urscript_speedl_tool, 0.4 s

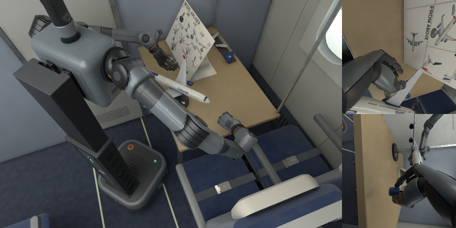R 224 1022 622, 29 68 67, -82 -18 54, 9, tips 17 29 124, 25 65 125, 6 44 69, -13 41 62. L -33 959 959, 82 16 -55, 9 -98 -15, 19, tips 17 -29 123, 25 -65 124, 6 -65 125, -13 -40 66. Base. Camera 1939, -5 84 55, 100 6 0

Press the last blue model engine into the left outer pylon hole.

speedl(in_tool([-0.004, 0.010, 0.006, 0.06, 0.39, -0.04]), a=5) # right
rq_move(255) # right
set_thumb([0.000, 0.000, 0.000]) # right
set_index([0.000, 0.000, 0.000]) # right
set_middle([0.000, 0.000, 0.000]) # right
set_ring([0.000, 0.000, 0.000]) # right
speedl(in_tool([0.000, 0.000, 0.000, 0.00, 0.00, 0.00]), a=5) # left
rq_move(205) # left
set_thumb([0.000, 0.000, 0.000]) # left
set_index([0.000, 0.000, 0.000]) # left
set_middle([0.000, 0.000, 0.000]) # left
set_ring([0.000, 0.000, 0.000]) # left
set_base([0.000, 0.000, 0.000])
